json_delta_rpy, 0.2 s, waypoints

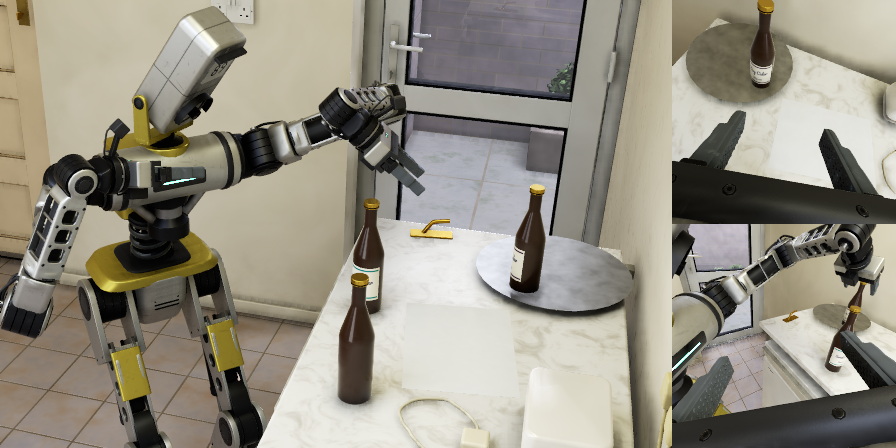R 293 -73 1204, -14 97 -21, 93 20 31, 110. L 471 344 1175, 44 61 -66, 82 -58 0, 76. Camera 1825 -700 1922, -75 48 -45, 52 85 3

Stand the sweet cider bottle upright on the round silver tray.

{"right": {"position": {"x": 0.0, "y": -0.6, "z": -0.1}}, "left": {"position": {"x": -12.2, "y": -50.7, "z": -2.7}, "rotation": {"roll": 0.0, "pitch": 0.0, "yaw": 7.0}}}
